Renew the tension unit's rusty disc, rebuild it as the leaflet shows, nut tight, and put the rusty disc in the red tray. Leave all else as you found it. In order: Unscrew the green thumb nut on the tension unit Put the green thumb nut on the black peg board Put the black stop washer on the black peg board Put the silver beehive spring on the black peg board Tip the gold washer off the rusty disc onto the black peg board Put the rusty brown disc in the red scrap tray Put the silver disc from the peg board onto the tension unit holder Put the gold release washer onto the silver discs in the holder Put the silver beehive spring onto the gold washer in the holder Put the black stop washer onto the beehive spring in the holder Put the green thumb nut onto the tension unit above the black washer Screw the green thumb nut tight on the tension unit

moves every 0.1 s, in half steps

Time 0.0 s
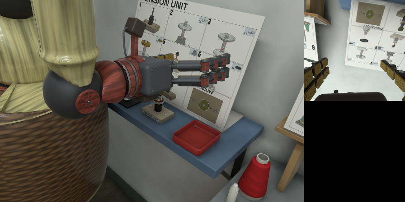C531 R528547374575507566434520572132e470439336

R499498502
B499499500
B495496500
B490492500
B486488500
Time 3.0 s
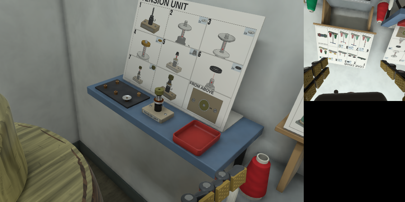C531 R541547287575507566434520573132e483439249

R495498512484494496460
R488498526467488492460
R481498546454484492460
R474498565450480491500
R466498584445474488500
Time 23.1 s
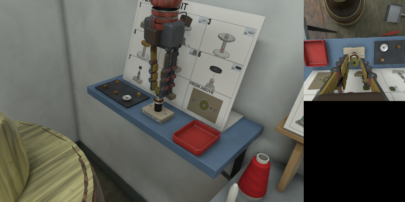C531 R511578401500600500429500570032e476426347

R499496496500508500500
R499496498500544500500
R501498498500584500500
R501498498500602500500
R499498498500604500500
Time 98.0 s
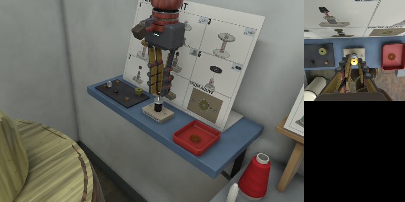C531 R511579401500600500571500429018e476427347

R501508496
R501506496
R501506498
R499506498
R499506498
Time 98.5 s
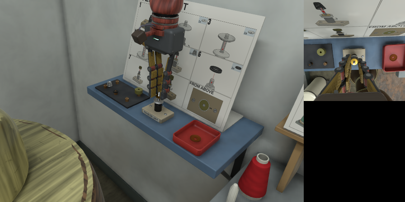C531 R511582401500600500571500429018e477428348

R501506496
R501508496
hold
hold
R501498498
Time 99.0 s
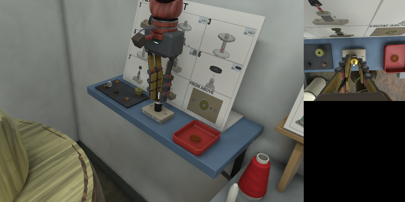C531 R511584401500600500571500429018e478429349

hold
hold
R499496498500500500508
hold
hold
R501498498
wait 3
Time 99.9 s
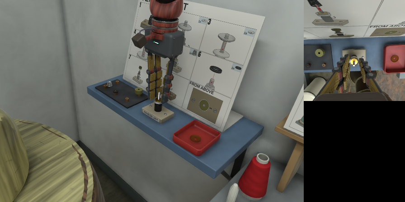C531 R511584401500600500571500429026e478429349

hold
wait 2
R499484496
R499468496
R499456498
R498454499
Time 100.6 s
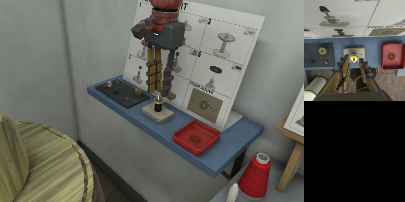C531 R511577401500600500571500429026e476426346

R489452511
R474456526
R451474548
R431496566
R421508575
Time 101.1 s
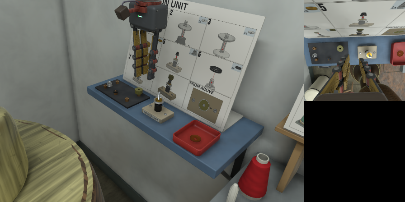C531 R501571410500600499571500429026e469424347

R419508577
R421508575
R422506573
R424512572
R427522569
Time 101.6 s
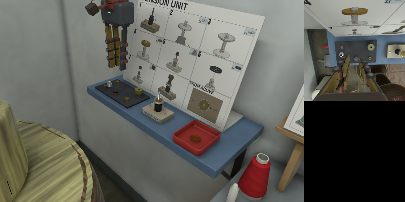C531 R478575433501600499571499429026e461429360

R442546555
R462564535
R483560515
R497540503
R501518498
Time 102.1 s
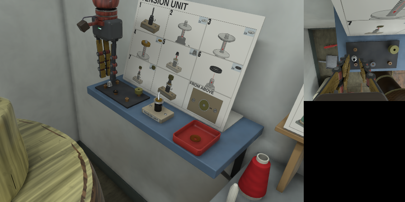C531 R471588440500600499571499429026e459439372

R501504496502500501500
hold
R499496498
hold
hold
R501508498
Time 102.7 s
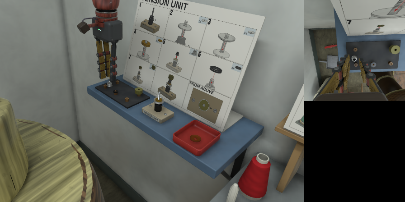C531 R471589440500600500571500429026e459439372

R499520498
R499528498
R499524498
R501514496
R501502496
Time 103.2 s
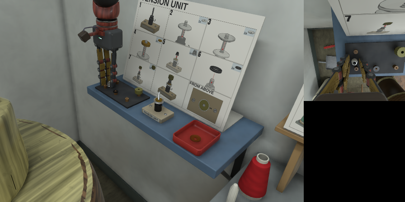C531 R471595440500600500571500429026e460443375

hold
R501496498500500500488
hold
R499498498
hold
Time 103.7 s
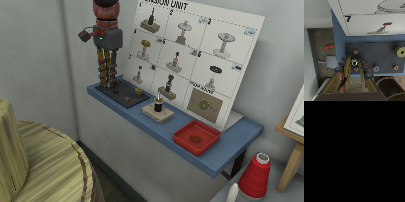C531 R471595440500600500571500429017e460443375

hold
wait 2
R501496498502500499497
hold
R501496496500500500500
hold
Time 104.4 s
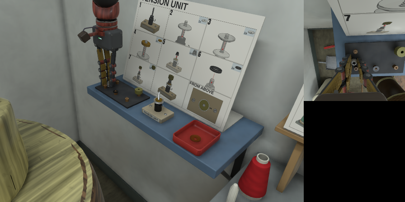C531 R471595440500600500571500429016e459443375

hold
hold
R499496498
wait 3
R501482498
R501468498
R501456498
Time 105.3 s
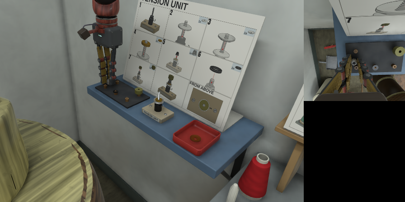C531 R471592440500600500571500429016e459441374

R501450496
R506436492
R518430481
R539436461
R559452441
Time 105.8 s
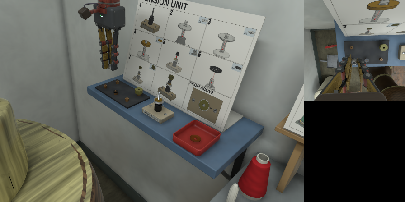C531 R475577436500600501571500429016e460432363

R572470427
R577482424
R576490422
R577490424
R577488424
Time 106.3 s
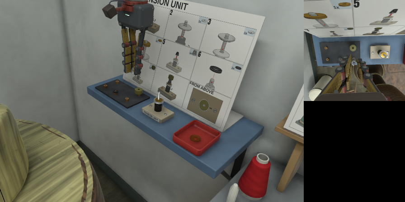C531 R494572417499600501571501429016e467425350

R575490424
R570500428
R560510438
R537522461
R514526484
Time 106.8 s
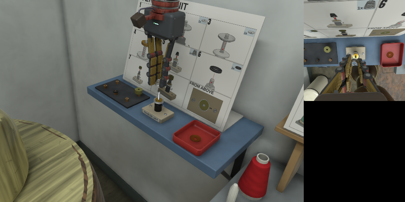C531 R510573401499600501571501429016e474424343

R503518497
R499504498
hold
hold
hold
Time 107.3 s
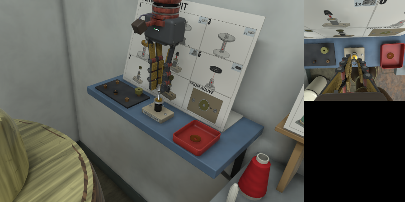C531 R511576401500600500571500429016e475425345

hold
R501500498
R499502498
R499502496
R501502498
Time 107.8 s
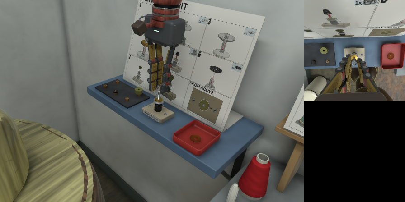C531 R511577401500600500571500429016e475426345

R501502498
R499504498
R499504496
R499502496
R501502498
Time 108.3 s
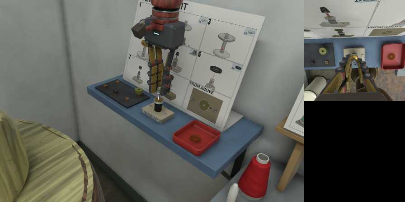C531 R511578401500600500571500429016e476426346

R501506498
R501508498
R499508498
R499508498
R499508498
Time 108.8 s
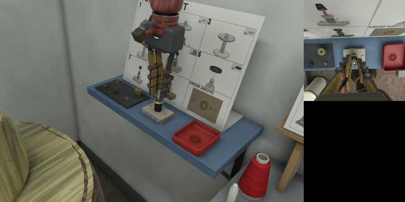C531 R511581401499600500571500429016e477428347

R501508498
R501508498
R499506496
hold
hold
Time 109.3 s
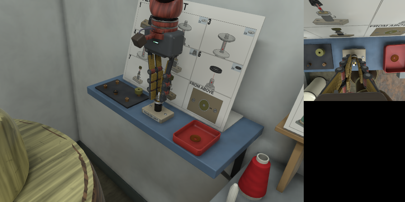C531 R511583401499600500571500429016e478429349

R501496498
hold
R501496498500500500511
hold
hold
R499498498
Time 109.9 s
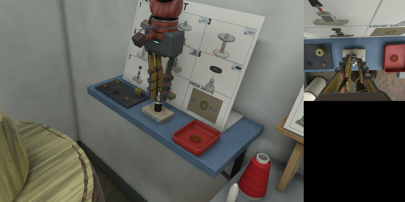C531 R511583401500600500571500429019e478429349

hold
hold
hold
hold
R499484498
R499470498
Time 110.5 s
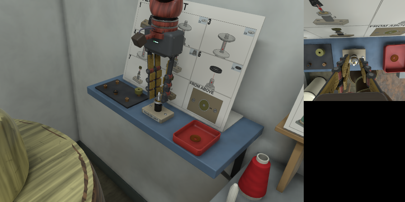C531 R511583401500600500571500429027e477429348

R501458498
R498456499
R488454507
R470458520
R446478539
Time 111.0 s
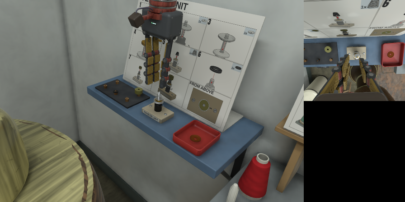C531 R508572403500600500571500429027e472424343

R426498555
R415510562
R415512562
R417516560
R423526554
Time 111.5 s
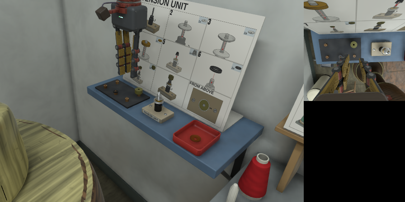C531 R487574419501600499571499429027e464426353

R443548542
R464564526
R482558511
R496538501
R501516496
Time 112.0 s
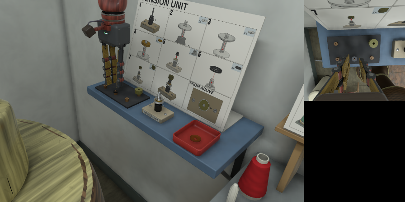C531 R478588426500600499571499429027e462435364

R501502496
hold
hold
R500508500
R499520498
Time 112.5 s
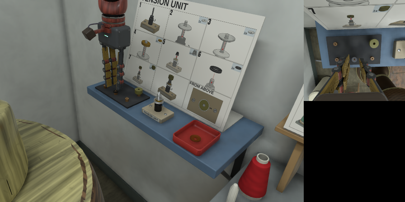C531 R478589426500600500571500429027e462435365

R501524498
R501520498
R501510498
R499502496
hold
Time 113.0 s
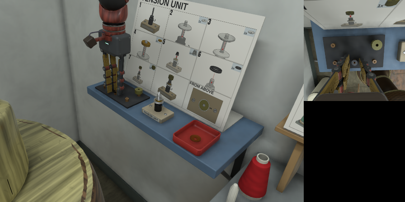C531 R478594426500600500571500429027e463438367

R499496496500500500484
hold
hold
hold
hold
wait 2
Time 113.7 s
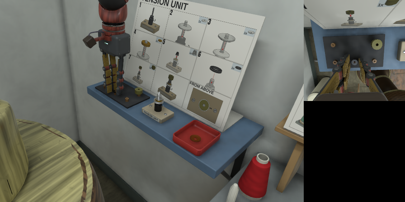C531 R477594426500600500571500429022e463438367

hold
hold
hold
hold
hold
R501484498
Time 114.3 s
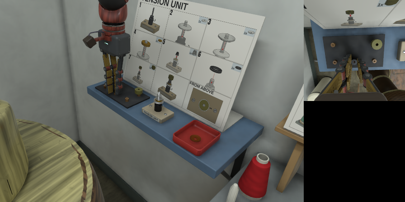C531 R477594426500600500571500429015e463438367

R501470498
R501458498
R501450496
R510438489
R522428482
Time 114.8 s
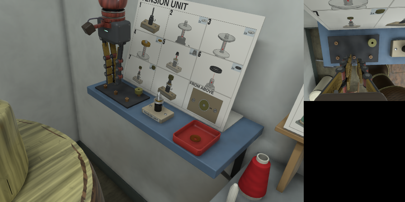C531 R478583425500600500571500430015e462432361

R545438465
R567454449
R579470439
R582480437
R582486435
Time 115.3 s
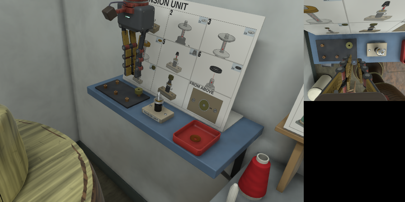C531 R495572413499600501571501429015e467425348

R580490435
R570504444
R555520456
R531528475
R510528491
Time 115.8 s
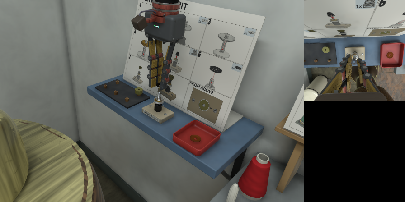C531 R511575401499600500571501429015e475425344

R499516496
hold
R499496498
hold
hold
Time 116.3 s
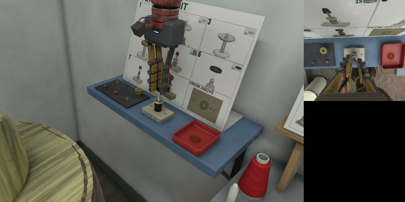C531 R511577401500600500571500429015e475426345

R501500498
R501502496
R501502496
R499502498
R499502498
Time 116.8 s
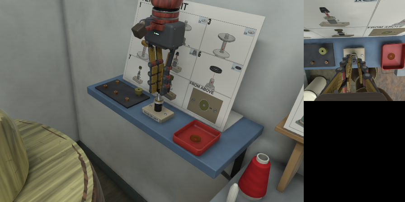C531 R511578401500600500571500429015e476427346

R499504498
R501504498
R501502496
R501504496
R499504498
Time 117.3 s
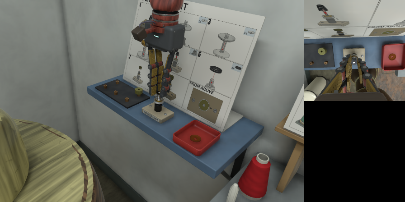C531 R511580400500600500571500429015e476428347

R499502498
hold
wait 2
R501498498
R501498498500500500517
hold
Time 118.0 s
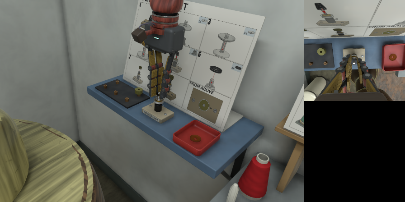C531 R511581401500600500571500429015e477428347

hold
hold
hold
hold
hold
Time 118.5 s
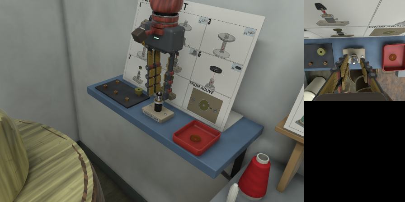C531 R511581401500600500571500429032e477428347

hold
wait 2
R499484498
R499470498
R498456499
R493452506
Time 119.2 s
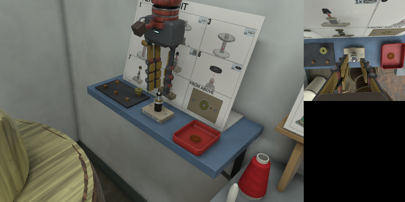C531 R511576401500600500571500429032e475425344

R476466535
R460490567
R448510584
R449524586
R456544568502500501500
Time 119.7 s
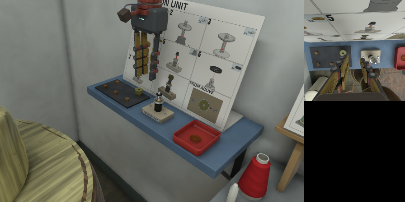C531 R501575418500600499571499429032e471428353

R469558546
R483554521
R496536507
R499516498
R501504496
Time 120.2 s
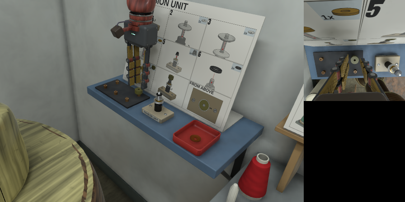C531 R496586425500600500571500429032e471436363

hold
hold
R501506498
R501518496
R501524496
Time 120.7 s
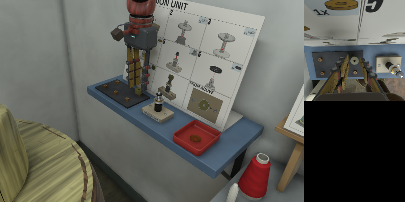C531 R496589424499600500571500429032e472437364

R501520496
R501510498
hold
hold
R501496496500500500487
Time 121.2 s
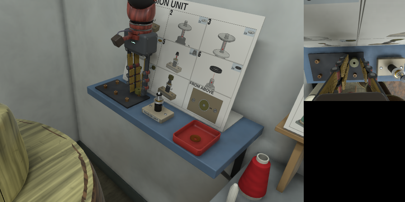C531 R496592424499600500571500429032e473439365

hold
hold
hold
R499496498
hold
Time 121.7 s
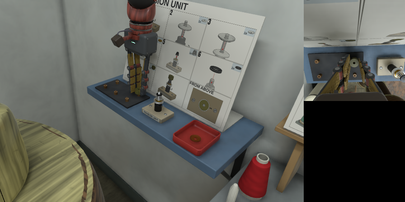C531 R496592424499600500571500429024e473439365

hold
hold
R501496498500500500494
hold
hold
hold
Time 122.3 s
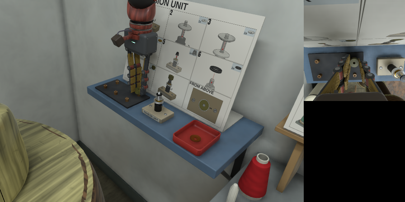C531 R496592424500600500571500429023e473439365

R499484498502496499500
R499470498502492499500
R501454496500490500500
R503444489498490501500
R516432473500488500500
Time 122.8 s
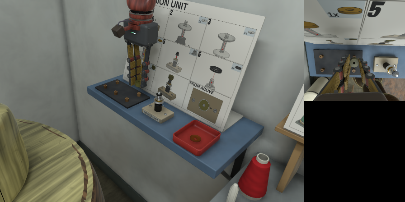C531 R496583424500600500575500434023e471434360

R529430453500486500500
R542444433500486500500
R551464418498486501500
R550484416498488501500
R544496426498488499500
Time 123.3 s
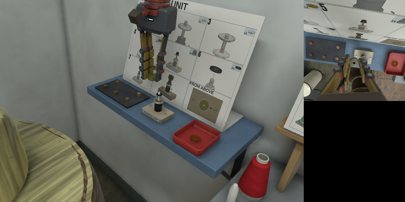C531 R507572407499600501583502444023e472425345

R527512453498490499500
R511522480498492499500
R502518493
hold
hold
